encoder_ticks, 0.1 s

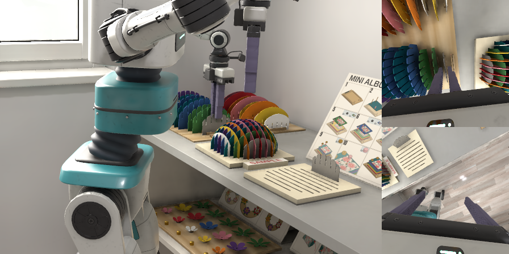R joints 116 52 -83 122 119 -104 74, 329 -200 325, 0 0 -100, 0 -100 0, 128. L joints 74 116 -96 121 86 -69 40, 219 523 77, 1 0 -100, 57 -82 0, 16. Torso joints 388. Base. Camera 334 -1607 573, -9 96 -25, 99 11 4
3366,2642,1101,3437,3396,868,2894,128,2894,3368,960,3423,3021,1260,2505,16,388,0,0,2048

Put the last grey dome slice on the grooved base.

3366,2642,1101,3437,3396,868,2894,128,2894,3368,960,3423,3021,1260,2504,0,388,0,0,2048
